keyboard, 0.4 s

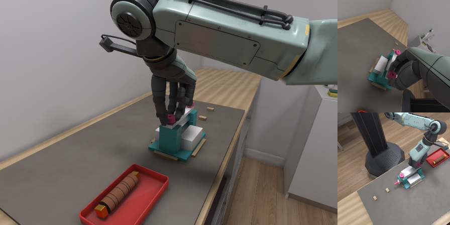R 8 207 445, 0 100 0, 55 0 83, 23, tips 20 34 149, 31 76 149, 8 76 150, -14 52 68. Camera 334, 1 41 91, 100 -2 0

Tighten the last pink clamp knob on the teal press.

> q25 z4 thumb 0 -5 0 index 0 4 0 middle 0 4 0
